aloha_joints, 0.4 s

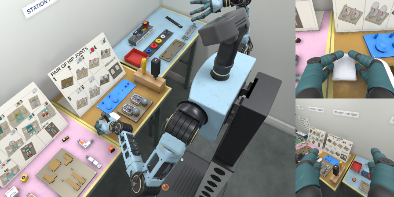R joints -3 52 75 141 -72 90 -89, 328 -328 520, 84 45 -29, 49 -87 7, 112, tips 19 -66 131, 19 66 131, -19 66 131, -19 -66 131. L joints 5 40 -38 105 -9 -41 145, 534 204 32, 82 -9 -57, -11 -99 0, 8, tips 19 15 128, 19 -10 126, -19 -31 131, -19 31 131. Torso joints 751. Base. Camera -69 662 1155, 34 -52 -79, -84 -55 0
[0.083, 0.695, -0.665, 1.825, -0.151, -0.709, 2.532, 0.07, 0.019, 0.015, 0.128, 0.019, -0.010, 0.126, -0.019, -0.031, 0.131, -0.019, 0.031, 0.131, -0.046, 0.899, 1.306, 2.452, -1.254, 1.571, -1.552, 1.00, 0.019, -0.066, 0.131, 0.019, 0.066, 0.131, -0.019, 0.066, 0.131, -0.019, -0.066, 0.131, 0.751, 0.000, 0.000, 0.000]

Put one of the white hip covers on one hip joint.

[0.111, 0.738, -0.673, 1.934, -0.095, -0.807, 2.522, 0.08, 0.019, 0.015, 0.127, 0.019, -0.010, 0.126, -0.019, -0.008, 0.124, -0.019, 0.007, 0.125, -0.045, 0.900, 1.308, 2.452, -1.253, 1.572, -1.551, 1.00, 0.019, -0.066, 0.131, 0.019, 0.066, 0.131, -0.019, 0.066, 0.131, -0.019, -0.066, 0.131, 0.751, 0.000, 0.000, 0.000]
